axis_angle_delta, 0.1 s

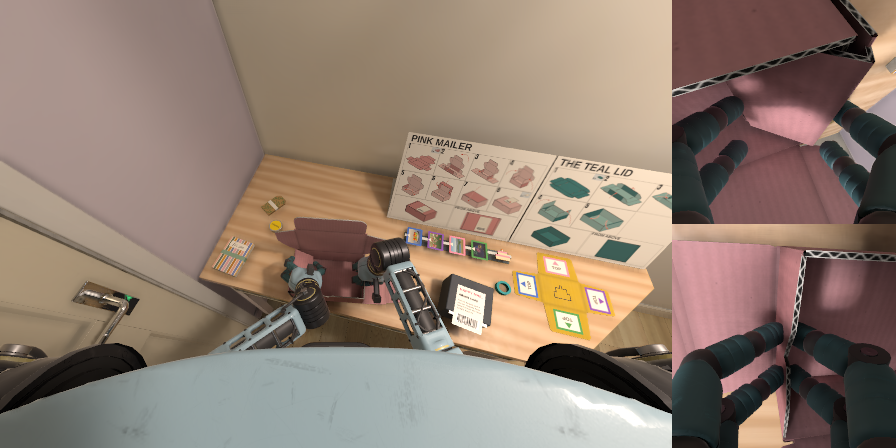R 351 -85 48, 8 15 -99, 1 99 15, 0, tips 19 -6 128, 19 8 129, -19 7 131, -19 -6 130. L 374 101 70, 66 21 -72, 8 93 36, 56, tips 19 36 131, 19 -36 131, -19 -36 131, -19 36 131. Base. Head 0 60. Camera 117 0 774, 50 0 -87, 0 -100 0

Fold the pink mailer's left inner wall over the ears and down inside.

right position: -0.2 0.0 -0.5; rotation: 0.01 1.00 0.01 1.3; thumb: 0.0 1.1 -0.6; index: 0.0 -1.5 -0.7; middle: 0.0 -3.6 -2.8; ring: 0.0 3.5 -2.7
left position: -0.2 -0.1 -0.2; rotation: -0.08 0.96 -0.25 12.0; gripper: 5.6; thumb: 0.0 -0.1 0.0; index: 0.0 -0.1 0.0; middle: 0.0 0.0 0.0; ring: 0.0 0.0 0.0
base: 0.0 0.0 0.0
